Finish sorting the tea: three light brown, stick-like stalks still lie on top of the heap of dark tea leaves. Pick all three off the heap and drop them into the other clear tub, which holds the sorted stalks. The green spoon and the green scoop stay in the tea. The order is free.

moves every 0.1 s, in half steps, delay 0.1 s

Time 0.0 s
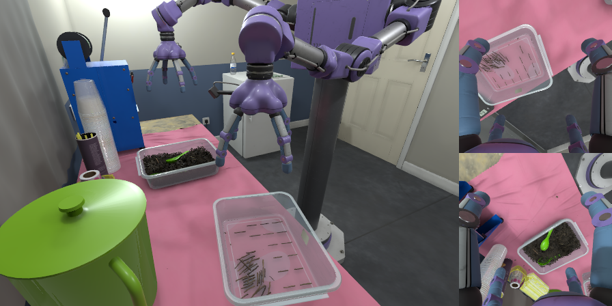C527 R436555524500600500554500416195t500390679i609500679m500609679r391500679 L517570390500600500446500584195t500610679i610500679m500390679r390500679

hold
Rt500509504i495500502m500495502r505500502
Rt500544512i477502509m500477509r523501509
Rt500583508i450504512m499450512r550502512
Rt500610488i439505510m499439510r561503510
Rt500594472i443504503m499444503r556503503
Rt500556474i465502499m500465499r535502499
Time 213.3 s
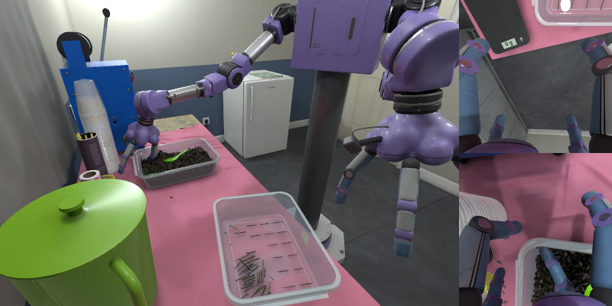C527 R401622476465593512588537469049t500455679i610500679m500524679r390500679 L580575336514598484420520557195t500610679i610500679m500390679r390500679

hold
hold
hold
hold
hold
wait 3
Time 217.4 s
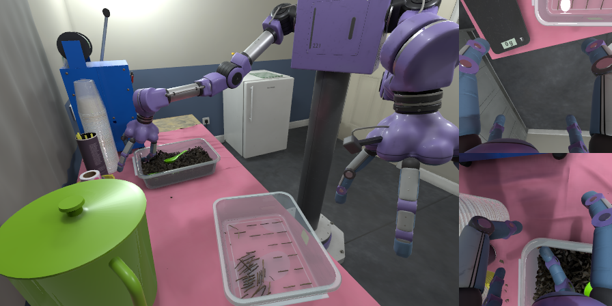C527 R401620476465593512588537469050t500455679i610500679m500524679r390500679 L580575336514598484420520557195t500610679i610500679m500390679r390500679

R500498503
R500498503
R499496501
R499496501
R499496501
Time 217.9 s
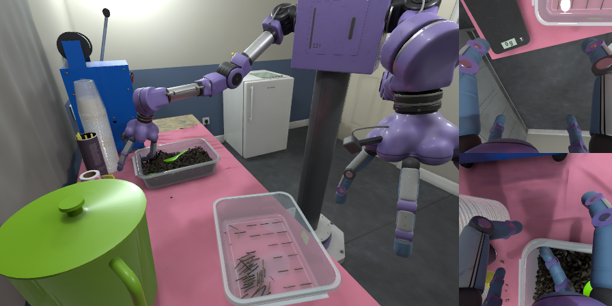C527 R401619477465593512588537469050t500455679i610500679m500524679r390500679 L580575336514598484420520557195t500610679i610500679m500390679r390500679

hold
hold
hold
hold
hold
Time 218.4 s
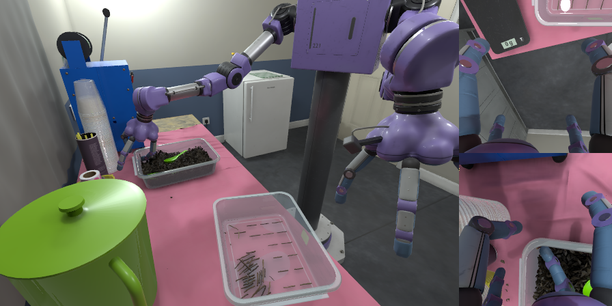C527 R400619477465593512588537469050t500455679i610500679m500524679r390500679 L580575336514598484420520557195t500610679i610500679m500390679r390500679

hold
hold
hold
hold
hold
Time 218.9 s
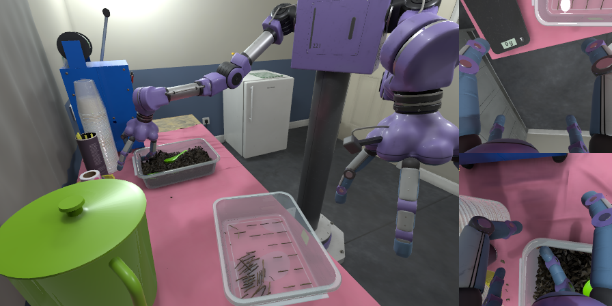C527 R400619477465593512588537469050t500455679i610500679m500524679r390500679 L580575336514598484420520557195t500610679i610500679m500390679r390500679

hold
R500498500
hold
R499496501501502501500
R499494501501502504500
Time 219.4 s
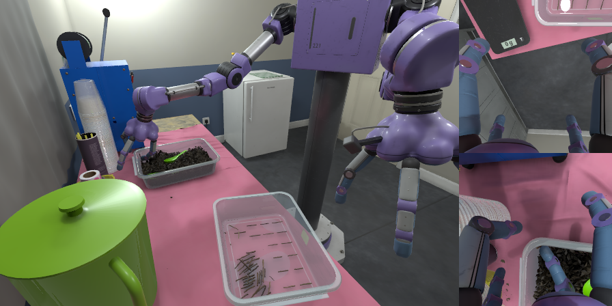C527 R400619477465593512587537469049t500455679i610500679m500524679r390500679 L580575336514598484420520557195t500610679i610500679m500390679r390500679

R500490500503500506500
R499490501503500506500
R499492501503500506500
R499492501503500506500
hold
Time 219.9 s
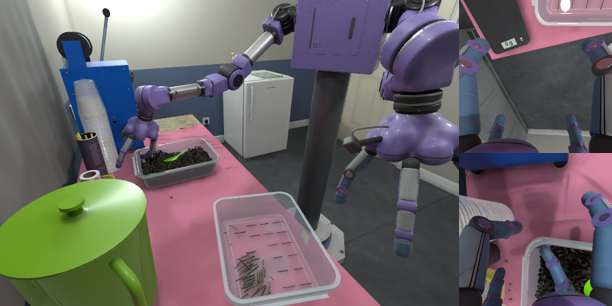C527 R400616477461591514585542469050t500455679i610500679m500524679r390500679 L580575336514598484420520557195t500610679i610500679m500390679r390500679

R499494501
hold
hold
hold
Ri501500499r499500499
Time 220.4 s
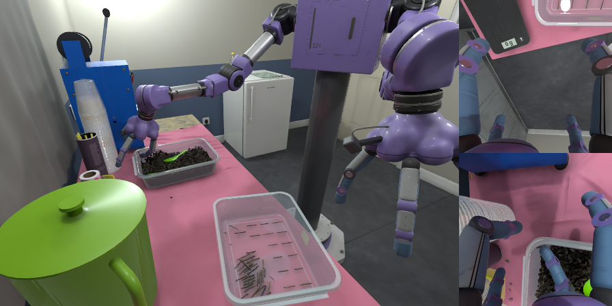C527 R400615477460590514585543469050t500455679i610500679m500524679r390500679 L580575336514598484420520557195t500610679i610500679m500390679r390500679

Ri496500502r504500502
hold
Ri496500502r504500502
Ri496500502r504500502
Ri495500501r505500501
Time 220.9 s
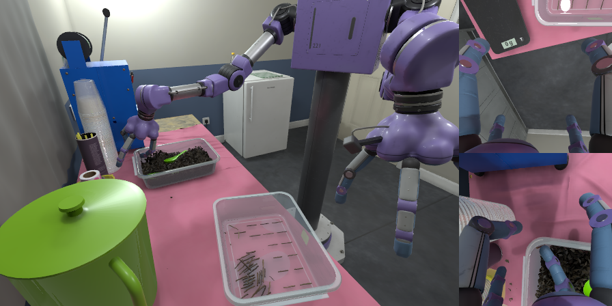C527 R400615477460590515585543469050t500455679i607500681m500524679r394500680 L580575336514598484420520557195t500610679i610500679m500390679r390500679

Ri495500501r505500501
Ri495500501r505500501
Ri495500501r505500501
hold
Ri495500501r505500501
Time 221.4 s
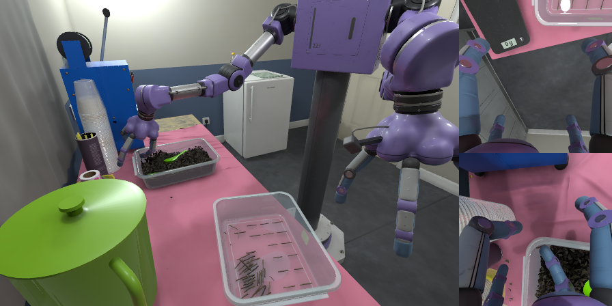C527 R400615477460590515585543469050t500455679i599500682m500524679r401500682 L580575336514598484420520557195t500610679i610500679m500390679r390500679

Ri495500501r505500501
hold
Ri495500501r505500501
Ri495500501r505500501
hold
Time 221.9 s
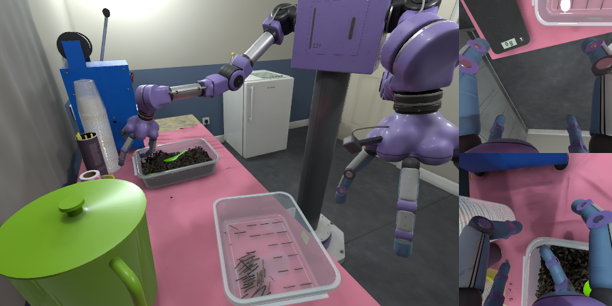C527 R400615477460590515585543469050t500455679i593500684m500524679r407500683 L580575336514598484420520557195t500610679i610500679m500390679r390500679

R500500500501500501500i495500501r505500501
R500498500i495500501r505500501
R499496499500500503500
R497494500500500503500i495500501r505500501
R499494501501500504500i495500501r505500501
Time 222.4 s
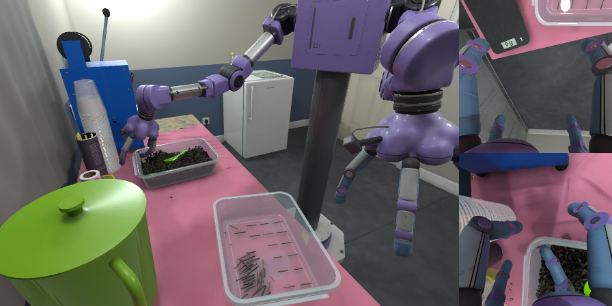C527 R400615477459590515584544469050t500455679i587500685m500524679r414500685 L580575336514598484420520557195t500610679i610500679m500390679r390500679

R499492501
R499494501503500503500i495500501r505500500
R499494501503500503500i495500500r505500500
R500494500501500504500i495500500r505500500
R500494500i495500500r505500500
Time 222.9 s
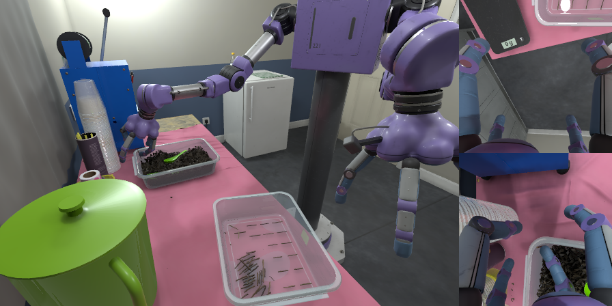C527 R399613477456588516583547470050t500455679i580500686m500525679r421500685 L580575336514598484420520557195t500610679i610500679m500390679r390500679

Ri495500500r505500500
Ri495500500r505500500
Ri495500500r505500500
Ri495500500r505500500
Ri495500500r505500500
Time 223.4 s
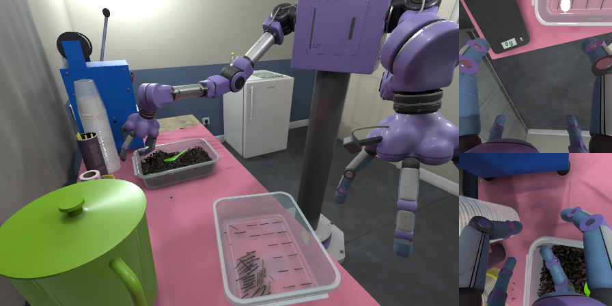C527 R399612477455588516583547470050t500455679i573500686m500524679r428500685 L580575336514598484420520557195t500610679i610500679m500390679r390500679

Ri495500500r505500500
Ri495500500r505500500
R499500501i495500500r505500500
R499498501i495500500r505500500
Ri495500500r505500500
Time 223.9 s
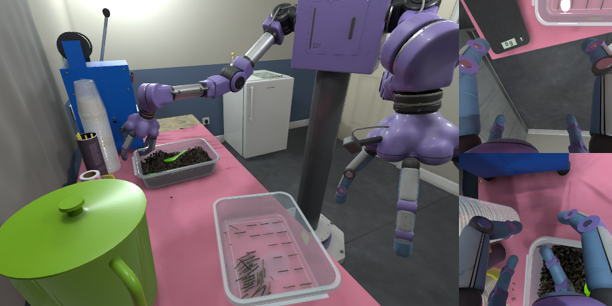C527 R399612477455588516583547470050t500455679i566500686m500524679r435500685 L580575336514598484420520557195t500610679i610500679m500390679r390500679

R497496500i495500500r505500500
R497496500i495500500r505500500
R497494500i495500500r505500500
R497494500i495500500r505500500
R497492500i495500499r505500499
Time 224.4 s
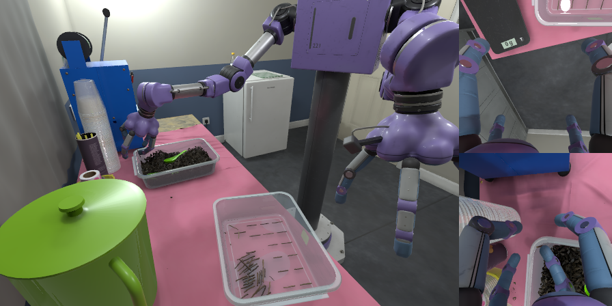C527 R399611477455588516583547470050t500455679i559500686m500524679r441500685 L580575336514598484420520557195t500610679i610500679m500390679r390500679

R499492501i495500499r505500499
R499494501i495500499r505500499
R499496501i496500499r504500499
Ri496500499r504500499
Ri496500499r504500499
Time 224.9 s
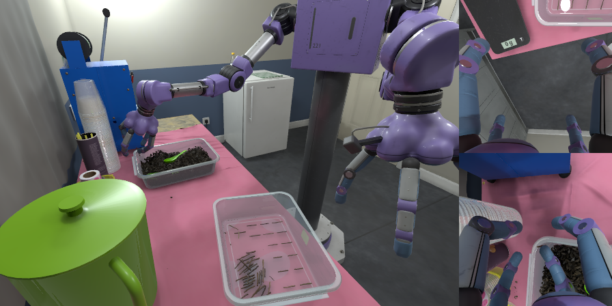C527 R399609477455588516583547470050t500455679i552500685m500524679r448500684 L580575336514598484420520557195t500610679i610500679m500390679r390500679

Ri496500499r504500499
Ri496500499r504500499
Ri496500499r504500499
Ri496500499r504500499
Ri498500500r502500500
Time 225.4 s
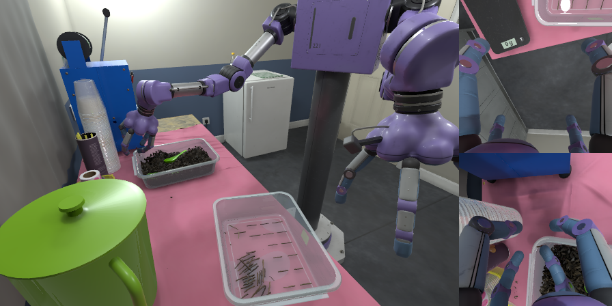C527 R399609477455588516583547470049t500455679i547500683m500524679r453500683 L580575336514598484420520557195t500610679i610500679m500390679r390500679

Ri498500500r502500500
Ri498500500r502500500
Ri498500500r502500500
hold
Ri498500500r502500500
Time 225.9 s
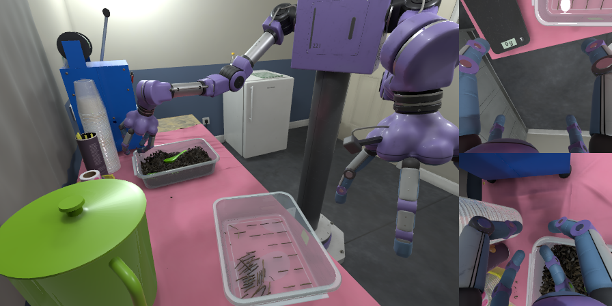C527 R399609477455588516583547470049t500455679i544500683m500524679r456500683 L580575336514598484420520557195t500610679i610500679m500390679r390500679

hold
hold
Ri498500500r502500500
hold
hold
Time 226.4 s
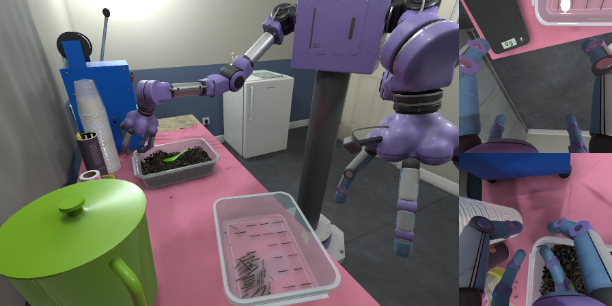C527 R399609477455588516583547470049t500455679i542500683m500524679r459500682 L580575336514598484420520557195t500610679i610500679m500390679r390500679

Ri498500500r502500500
hold
hold
Ri498500500r502500500
hold
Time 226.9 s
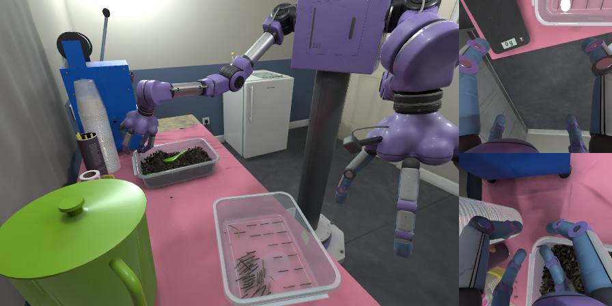C527 R399609477455588516583547470049t500455679i540500683m500524679r461500682 L580575336514598484420520557195t500610679i610500679m500390679r390500679

hold
Ri498500500r502500500
hold
Ri498500500r502500500
Ri498500500r502500500
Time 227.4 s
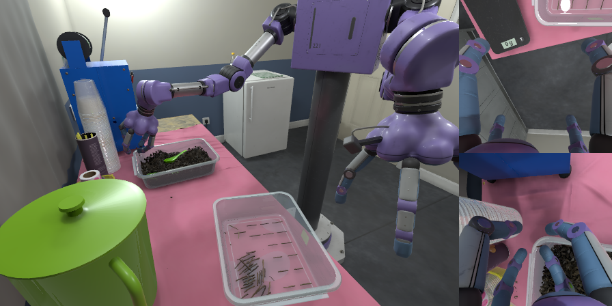C527 R399609477455588516583547470049t500455679i537500683m500524679r463500682 L580575336514598484420520557195t500610679i610500679m500390679r390500679

hold
Ri498500500r502500500
hold
Ri498500500r502500500
hold
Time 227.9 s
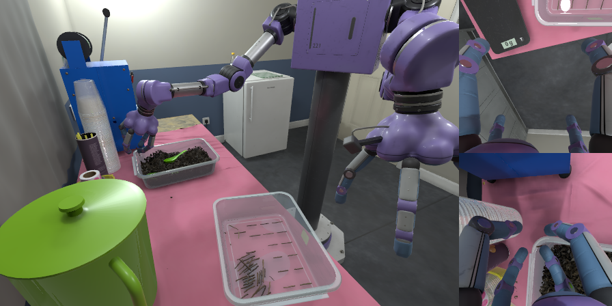C527 R399609477455588516583547470049t500455679i535500683m500524679r466500682 L580575336514598484420520557195t500610679i610500679m500390679r390500679

Ri498500500r502500500
hold
Ri498500500r502500500
hold
Ri498500500r502500500
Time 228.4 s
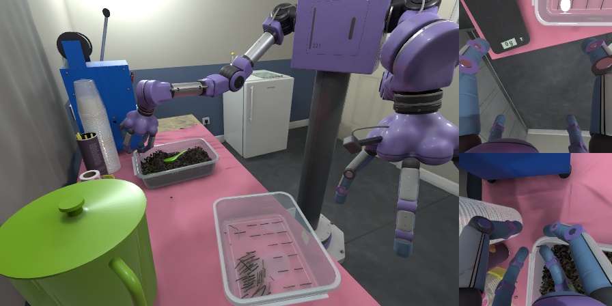C527 R399609477455588516583547470049t500455679i533500683m500524679r468500682 L580575336514598484420520557195t500610679i610500679m500390679r390500679

hold
Ri498500500r502500500
hold
Ri498500500r502500500
hold
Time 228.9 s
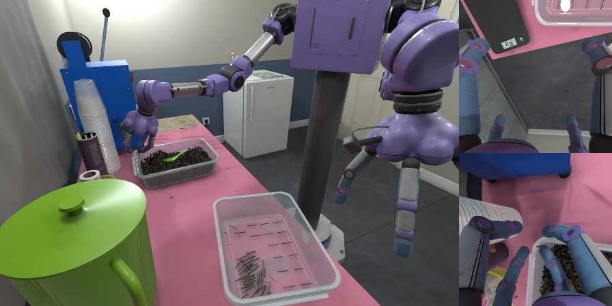C527 R399609477455588516583547470049t500455679i530500683m500524679r470500683 L580575336514598484420520557195t500610679i610500679m500390679r390500679

Ri498500500r502500500
hold
Ri498500500r502500500
hold
Ri498500500r502500500
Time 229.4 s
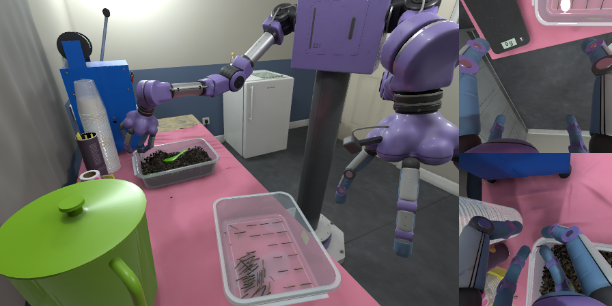C527 R399609477455588516583547470049t500455679i528500683m500524679r472500683 L580575336514598484420520557195t500610679i610500679m500390679r390500679

hold
Ri498500500r502500500
hold
Ri498500500r502500500
hold
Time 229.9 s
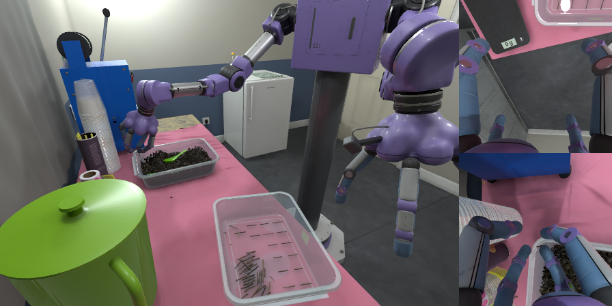C527 R399609477455588516583547470049t500455679i526500683m500524679r475500683 L580575336514598484420520557195t500610679i610500679m500390679r390500679

Ri498500500r502500500
hold
Ri498500500r502500500
hold
Ri498500500r502500500
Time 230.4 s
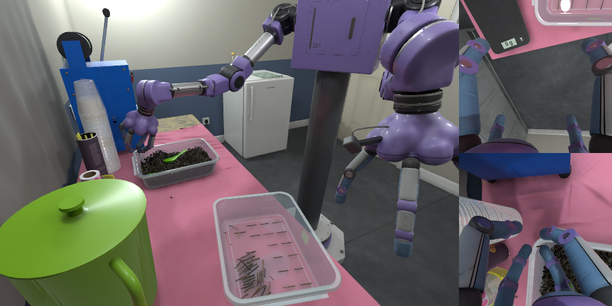C527 R399609477455588516583547470049t500455679i523500683m500524679r477500683 L580575336514598484420520557195t500610679i610500679m500390679r390500679

hold
Ri498500500r502500500
Ri497500499
Rr502500500
Ri497500499r503500499
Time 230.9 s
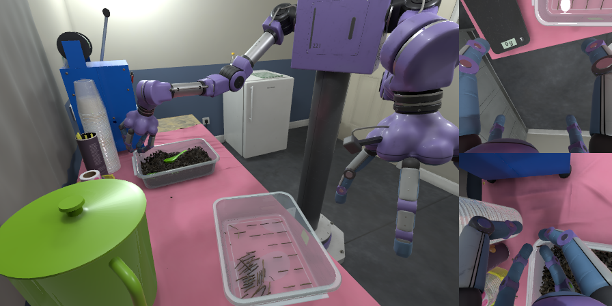C527 R399609477455588516583547470049t500455679i521500683m500524679r479500683 L580575336514598484420520557195t500610679i610500679m500390679r390500679

Ri497500499
Rr503500499
Ri497500499r503500499
Ri497500499
Rr503500499
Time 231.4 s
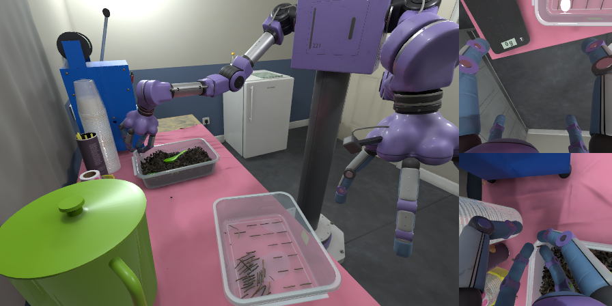C527 R399609477455588516583547470049t500455679i517500681m500524679r483500682 L580575336514598484420520557195t500610679i610500679m500390679r390500679

Ri497500499r503500499
Ri497500499
Rr503500499
Ri497500499r503500499
Ri497500499r503500499
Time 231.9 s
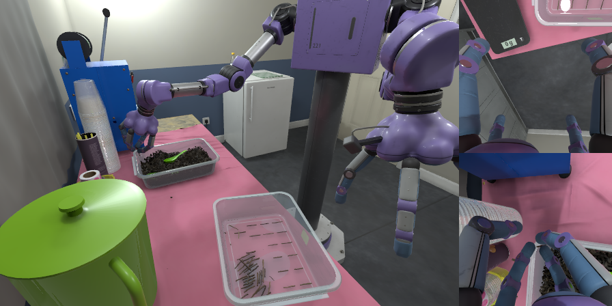C527 R399609477455588516583547470049t500455679i513500680m500524679r487500680 L580575336514598484420520557195t500610679i610500679m500390679r390500679

Ri497500499r503500499
hold
hold
hold
hold
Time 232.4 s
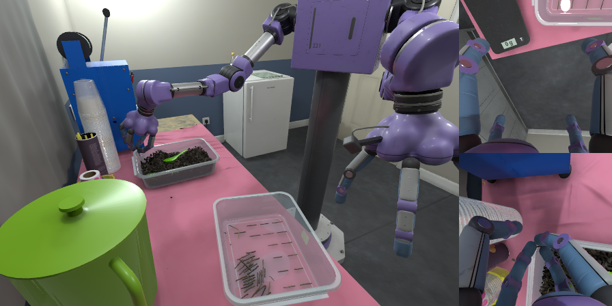C527 R399609477455588516583547470049t500455679i510500679m500524679r490500679 L580575336514598484420520557195t500610679i610500679m500390679r390500679

hold
hold
hold
hold
hold
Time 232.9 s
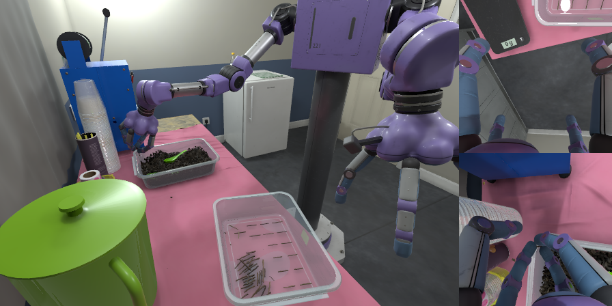C527 R399609477455588516583547470049t500455679i510500679m500524679r490500679 L580575336514598484420520557195t500610679i610500679m500390679r390500679

hold
hold
hold
hold
hold
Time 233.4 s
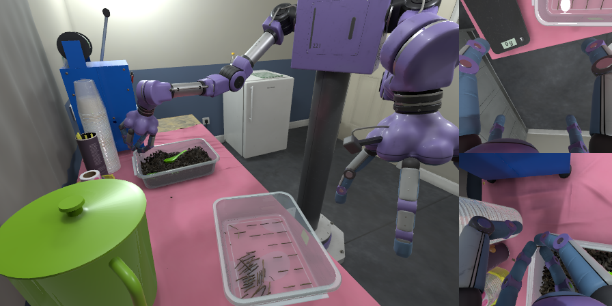C527 R399609477455588516583547470049t500455679i510500679m500524679r490500679 L580575336514598484420520557195t500610679i610500679m500390679r390500679

hold
hold
hold
hold
hold
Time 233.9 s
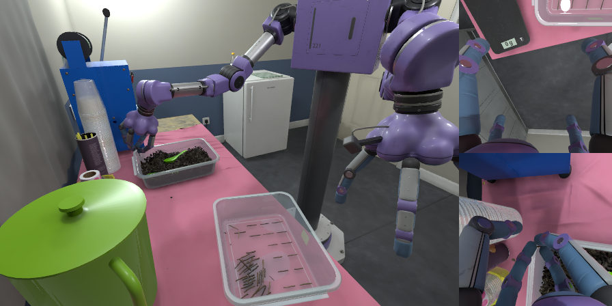C527 R399609477455588516583547470049t500455679i510500679m500524679r490500679 L580575336514598484420520557195t500610679i610500679m500390679r390500679

hold
hold
hold
hold
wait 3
R501500499
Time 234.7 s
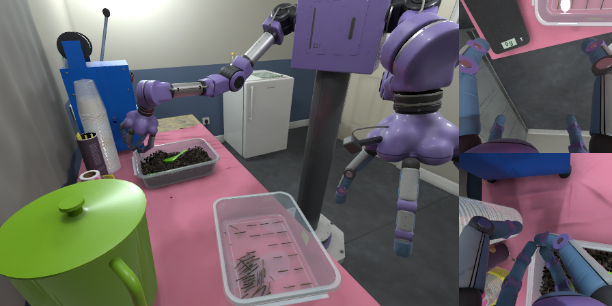C527 R399609477455588516583547470049t500455679i510500679m500524679r490500679 L580575336514598484420520557195t500610679i610500679m500390679r390500679

hold
hold
hold
hold
R500502500
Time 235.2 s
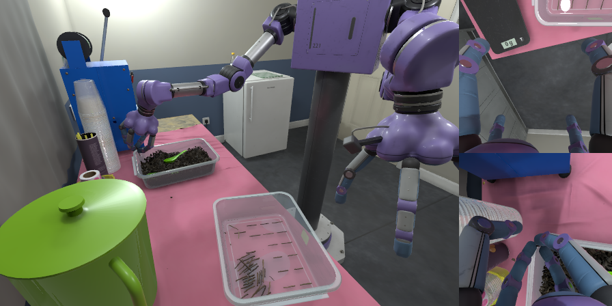C527 R399609477455588516583547470049t500455679i510500679m500523679r490500679 L580575336514598484420520557195t500610679i610500679m500390679r390500679

hold
hold
hold
hold
R501502499i501500500
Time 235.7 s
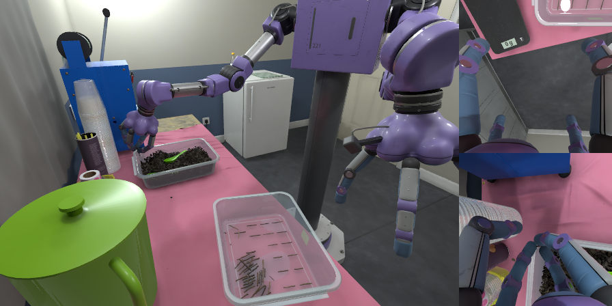C527 R399610477455588516583547470048t500455679i510500679m500523679r490500679 L580575336514598484420520557195t500610679i610500679m500390679r390500679

hold
hold
Rr500502500
Ri501502501
Ri500502500r500503500
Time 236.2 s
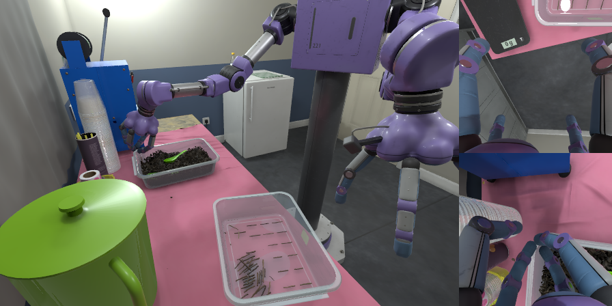C527 R399610477455588516583547470048t500455679i510499679m500523679r490499679 L580575336514598484420520557195t500610679i610500679m500390679r390500679

Ri499502500
Rr499502500
hold
hold
hold
